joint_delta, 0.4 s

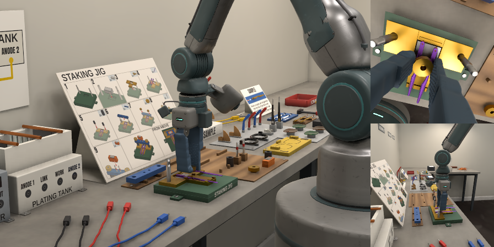R joints -7 29 120 0 31 161, 487 56 48, 0 0 -100, 44 -90 0, 27. Torso joints 139. Base. Camera -689 866 454, 81 -55 -21, -56 -83 -1

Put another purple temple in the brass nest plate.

R501508498500494499473 B500500500
